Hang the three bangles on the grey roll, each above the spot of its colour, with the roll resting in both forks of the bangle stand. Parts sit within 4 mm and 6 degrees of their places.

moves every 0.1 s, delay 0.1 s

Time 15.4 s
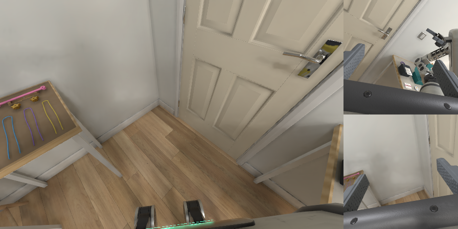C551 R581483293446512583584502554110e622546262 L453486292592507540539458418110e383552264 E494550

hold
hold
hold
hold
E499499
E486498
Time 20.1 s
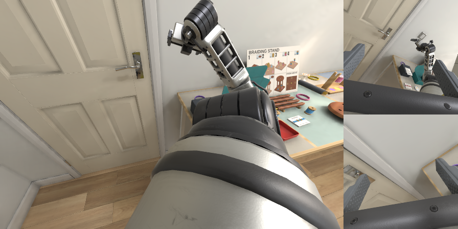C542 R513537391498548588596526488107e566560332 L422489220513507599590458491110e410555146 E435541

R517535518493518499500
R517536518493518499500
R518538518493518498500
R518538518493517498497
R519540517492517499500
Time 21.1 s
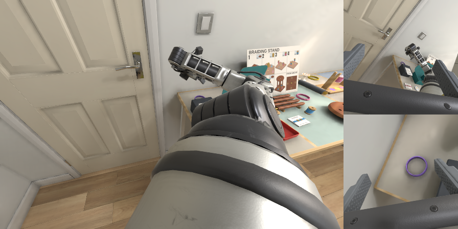C542 R533579411551567554566510426103e563551338 L422489220513507599590458491110e410555146 E435541

R517541518493517499500
R516539517493516499497
R512530514495513500500
R509519509497509500500
R506509504498504500500
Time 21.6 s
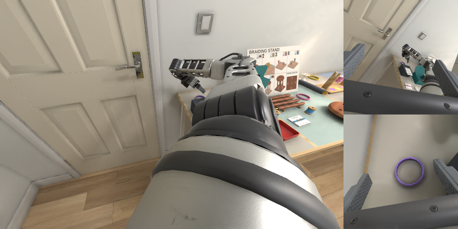C542 R541597419563570532545501411100e550537348 L422489220513507599590458491110e410554146 E435541

hold
hold
hold
hold
hold
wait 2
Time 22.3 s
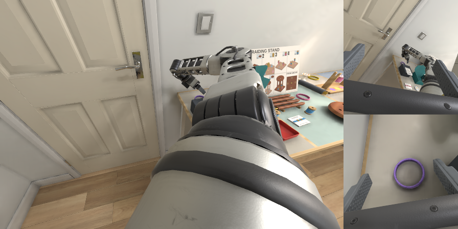C542 R541597419564571531544500410100e549536349 L422489220513507599590458491110e410555146 E435541

Re500501499
Re501509498
Re504517497
Re504522496
Re502524496
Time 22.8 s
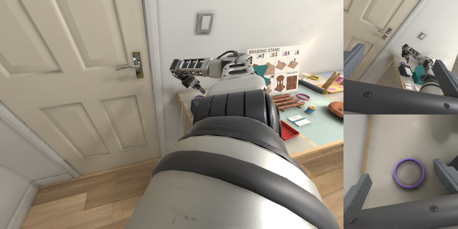C542 R541597419563571531544500410100e550542347 L422489220513507599590458491110e410554146 E435541

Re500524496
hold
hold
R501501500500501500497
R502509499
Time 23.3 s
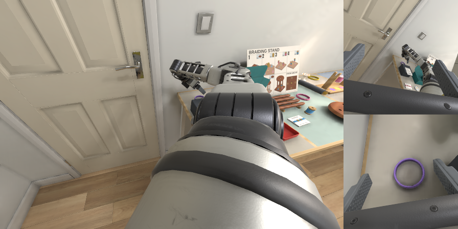C542 R541598419564571531544500410099e550548346 L422489220513507599590458491110e410555146 E435541

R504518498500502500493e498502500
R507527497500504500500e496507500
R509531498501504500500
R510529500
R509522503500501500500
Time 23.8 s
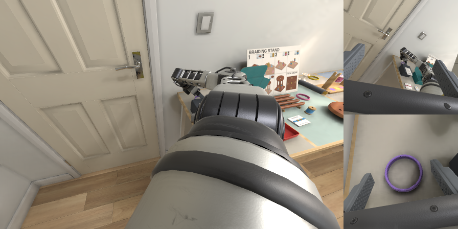C542 R545611418565570528539500408092e549553346 L422489220513507599590458491110e410555146 E435541

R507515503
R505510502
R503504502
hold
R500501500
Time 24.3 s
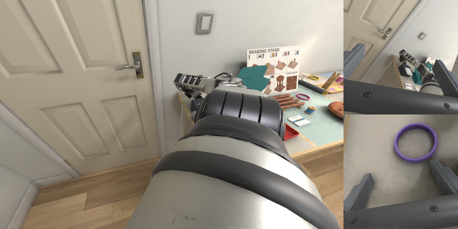C542 R548615420565570527539500408092e547556345 L422489220513507599590458491110e410555146 E435541

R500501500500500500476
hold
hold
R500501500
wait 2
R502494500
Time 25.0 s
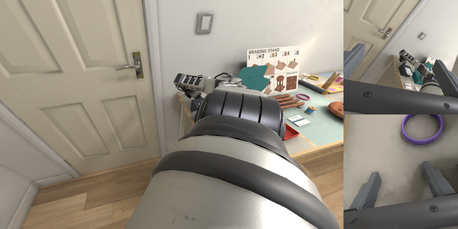C542 R548615420566570528539500408068e547556345 L422489220513507599590458491110e410555146 E435541

R505487501500501501508e505482504
R509476502500503501500e507474504
R513471501500504501513
R521475500500506501500e511479499
R528483498499507501512
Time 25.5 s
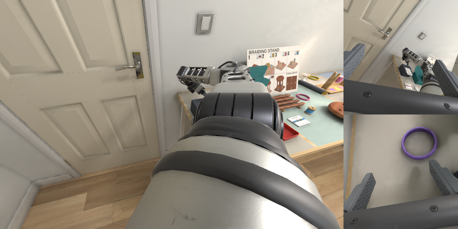C542 R554604420566571524533501406088e551545346 L422489220513507599590458491110e410555146 E435541

R534493496499508501500
R534500496499508501504
R527502497500507501500
R517501498500505501500
R509501498
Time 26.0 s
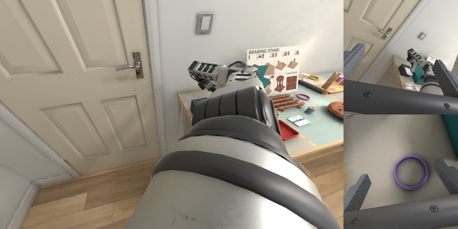C542 R569603418566574514521500402104e555547344 L422489220513507599590458491110e410555146 E435541

hold
hold
hold
R502505502
R505512503
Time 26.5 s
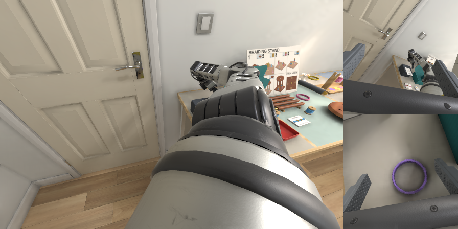C542 R569604418567573514521500402104e555547344 L422489220513507599590458491110e410555146 E435541

R506517502
R504519501
R502518501
R500515501
R500511500
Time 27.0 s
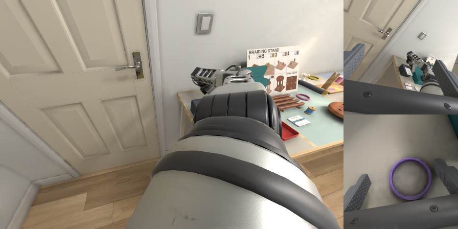C542 R571614419567573514521500402104e552550345 L422489220513507599590458491110e410555146 E435541

R500508500
R500505500
hold
hold
R500500500500500500464
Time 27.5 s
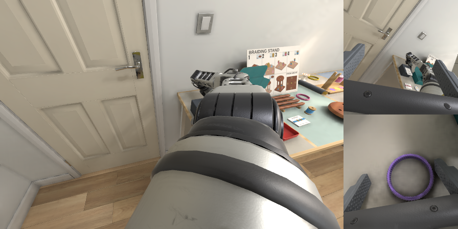C542 R571615419567573514521500402104e551552345 L422489220513507599590458491110e410555146 E435541

hold
hold
hold
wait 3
Re500510497
Re500515495
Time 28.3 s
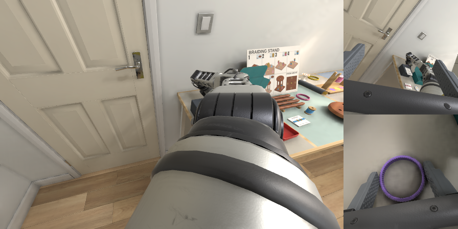C542 R571615419567573514521500402071e551554344 L422489220513507599590458491110e410555146 E435541

Re499516495
Re498515495
hold
hold
R500498500 L499501500
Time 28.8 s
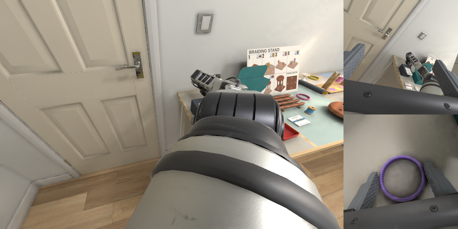C542 R571615419567573514521500402071e551559343 L422489220513507599590458491110e410554146 E435541

R499491501 L495509502497497500500
R497481501500499500500e507487501 L490519504493494501500
R489469500500498499500e511475503 L485530505489491501500
R479463499500496500500e512470504 L481537506486489501500
R464472496500490500500e511482500 L479541507485488501500
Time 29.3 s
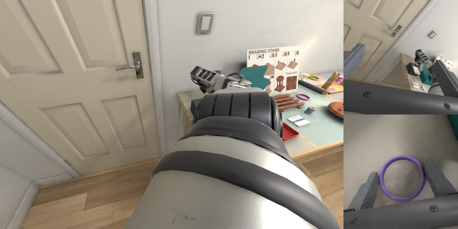C542 R568606419567573516523500403071e555550343 L417499222503519598591458505110e413556141 E435541

R453485494500484500500 L479541507485488502500
R449494492500481500500 L479541507484487502500
R448497491499481500500 L479541506484487501500
R448498491499481500500 L479540505485487501500
R447498492500481500500 L479540505485488501500e500495498
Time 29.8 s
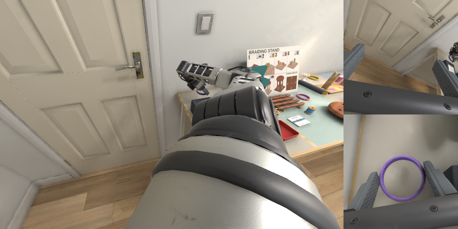C542 R543599415559573535551500414071e557549343 L406521226481545587587467537110e417553134 E435541

R447497492500481501500 L479540505485488502500e497496502
R447498491500481501500 L479540505485487502500e494497506
R448498490500481500500 L480539504485487502500e491499512
R448497490500481500500 L480539504485488501500
R450496489499481501500 L480539504485488501500
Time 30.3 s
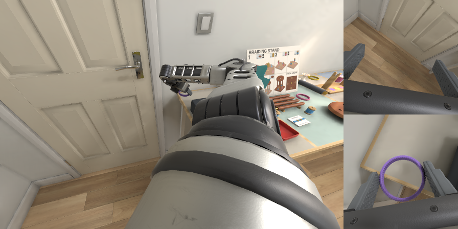C542 R515598410544572554578500437071e551540347 L395542229461566565576483563110e414553139 E435541

R451494488499481501500 L481537504485488501500
R453494486499481500500e477463508 L485529503488490501500
R454494484500481500500e479472505 L489521502491493501500
R456493483500481500500e483481503 L494511501
R457491482500481500500
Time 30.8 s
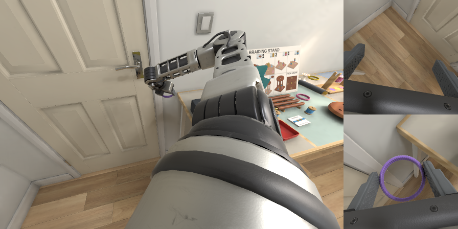C542 R489594403522573565595500468071e539523351 L387558230451577541564500577110e410555147 E435541

R460490480499481500500 L500500499500500500500
R462489478499481501500
R464487475500481501500 L501500500
R466485473500481500500
R470484471500481500500
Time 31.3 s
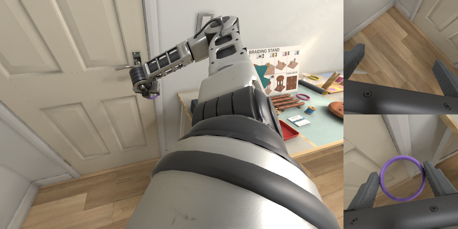C542 R469588391498573568600500503071e534517351 L387558230451577541564500577110e410555147 E435541

R473483469500481500500
R475482467500481500500
R476481465500481500500
R477481465500481500500
R478482467500481500500
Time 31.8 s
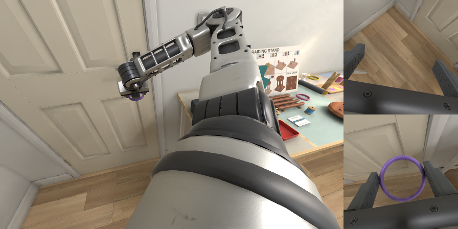C542 R453578372473573563591499540071e535513350 L387558230451577541564500577110e410555147 E435541

R482486474499485500500
R487490481499490500500
R493495490500495500500
hold
hold
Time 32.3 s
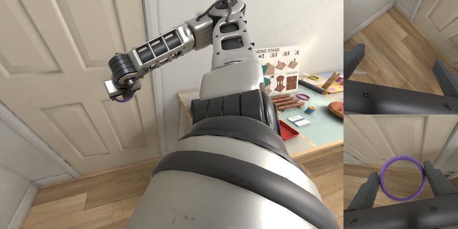C542 R447573363463573557584499555071e534510350 L387558230451577541564500577110e410555147 E435541

R500500501
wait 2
E507501
E527504
E558507
E592511
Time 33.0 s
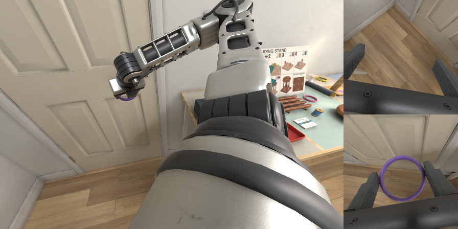C543 R460573368469573560588499547071e545509346 L388558241455577546571500570110e403555156 E440542

E621515
E641518
E649519
E645518
E629516
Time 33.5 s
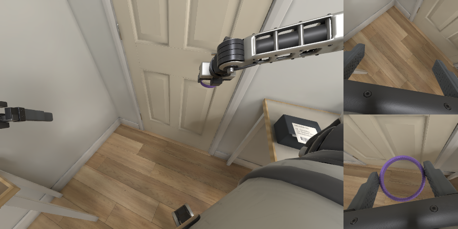C548 R570571356521573565596499471071e614507280 L429556317500577564600500500110e379553246 E485548

E603513
E568509
hold
hold
hold
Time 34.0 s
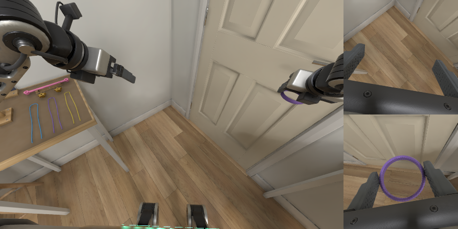C551 R604570330539573556583499444071e624507245 L458555334519577561595500470110e390552281 E503550

hold
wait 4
R503499499
R506498498
R510498498500501501500
R514498497500502500500
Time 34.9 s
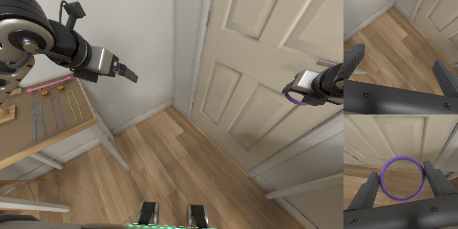C551 R606570329539573556582499443071e625509241 L458555335519577561595500470110e390552282 E503550

R517498496500502500500e505510486
R518498495500502500500e505512485
R518500495e505517485
R517502496e505521486
R515505498500499500500e505527487
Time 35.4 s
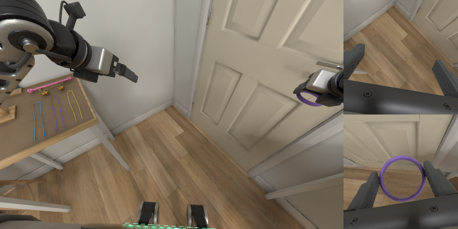C551 R616569326540573555581500441071e628517234 L458555335519577561595500470110e390552282 E503550

R510508500500497500500e504534489
R504507501e503536493
R499506502500497500500e500533499 Le501501500
R494507506500494500500e499527501
R487508512500491500500e498524507
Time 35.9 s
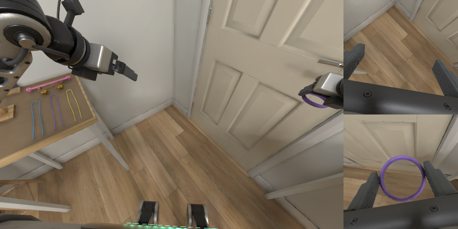C551 R618572327537574557584500445071e629534231 L458555335519577561595500470110e390552282 E503550

R479511517500489500500e496529514
R473507521500487500500e495528517
R469504522500485500500e493525521
R466500523500484500500e492521524
R463497523500484501500e492517524
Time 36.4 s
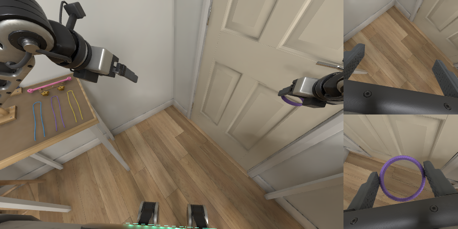C551 R605576337523574563594500466071e626548241 L458555335519577561595500470110e390552282 E503550

R463494522500484501500e491512526
R464493520500485500500e491509525
R467492517500487500500e491506524
R470491514500488500500e492503521
R474492512500489500500e493501518
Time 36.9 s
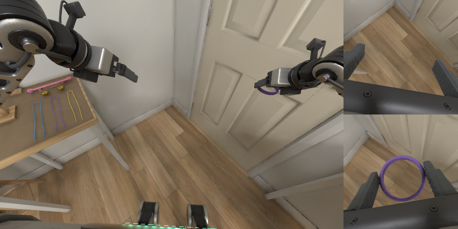C551 R586573347505574567600500492071e621553254 L458555335519577561595500470110e390552282 E503550

R479493509500492500500e494501514
R485494506500494501500e495499511
R491496504500496501500
hold
hold
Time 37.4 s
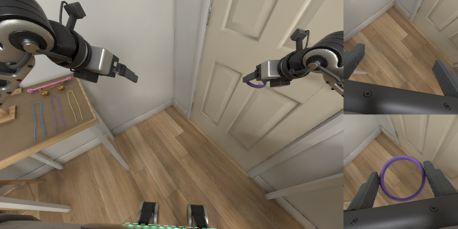C551 R577570351496574567600500505071e619553259 L458555335519577561595500470110e390552282 E503550

hold
hold
B499500496
B498500491
B497500485
B497500480
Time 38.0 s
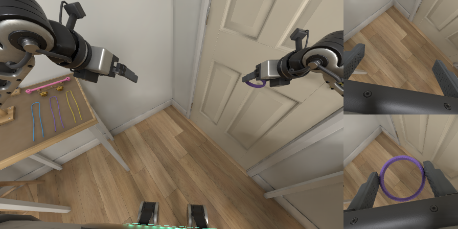C551 R578570351496574567600500505071e619553258 L458555335519577561595500470110e391552282 E503550

B496500475
B495500470
R501500499 L501500500 B494500465
B494500460
B493501456
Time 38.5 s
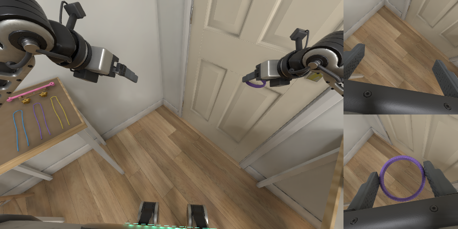C551 R578570351496574567600500505071e620553256 L458555335519577561595500470110e391552284 E503550

B492501451
L500499500 B491500446
B490500442
B490500439
R500500499 B489501435
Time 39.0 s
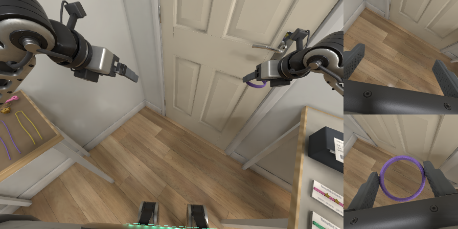C551 R578570351496574567600501505071e620553255 L458555335519577561595500470110e392552284 E503550

L500500500 B489501431
B488501428
B488501425
B487501422
R501500500500501499500 L500500500 B487501420
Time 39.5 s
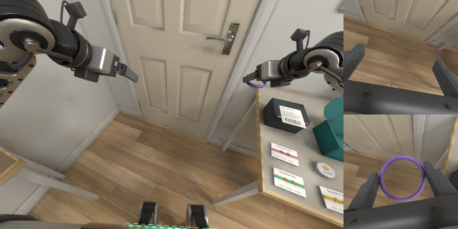C551 R578570351496574567600500505071e620553254 L459555335519577561595500470110e392552285 E503550

B486501418
B486501416
B486501414
B486501413
B486501413
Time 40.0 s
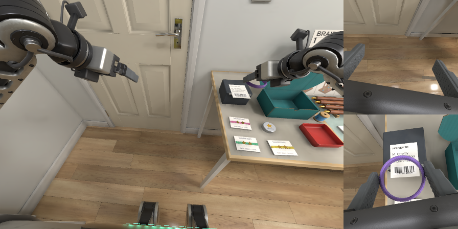C551 R578570351498574567600500504071e620553254 L459555335519577561595500470110e393552285 E503550

B485501412
B485501412
B486501412
B486501413
B486501414
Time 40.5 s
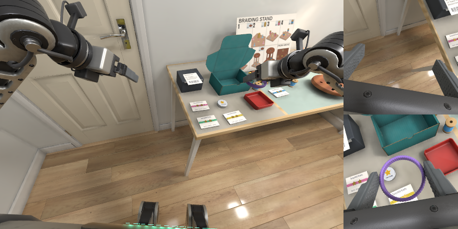C551 R578570351497574567600500504071e619553258 L459555335519577561595500470110e391552282 E503550

B486501415
B486502416
L500500500 B486501418
B487501420
B487501422
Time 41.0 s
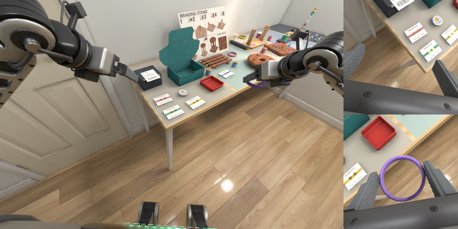C551 R578570351497574567600500504071e620553254 L459555335519577561595500470110e392552285 E503550

B488501425
R499499500 B488501428
B489501431
B489500435
B490500439
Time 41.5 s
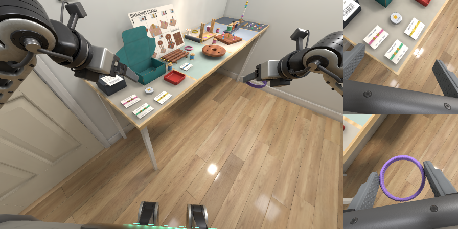C551 R578570351497574567600500504071e620553255 L459555335519577561595500470110e392552284 E503550

B490500443
B491501447
R499500500 L499500500 B492501451
B493501455
B494500460
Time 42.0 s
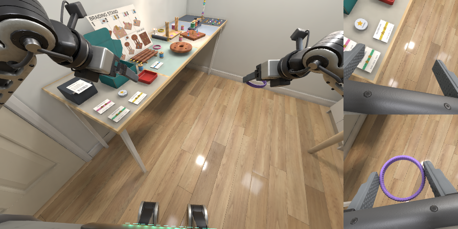C551 R578570351498574567600500504071e620553257 L459555335519577561595500470110e391552284 E503550

B494500465
B495500471
R499500500 L499500499 B496500476
R499500501 B497500481
B498500486
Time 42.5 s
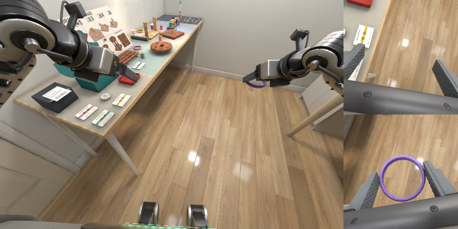C551 R578570351498574567600500504071e619553258 L458555335519577561595500470110e391552283 E503550

R499500501500499500500 B499500491
hold
R500500500 B502500499
B505500499
B510500498
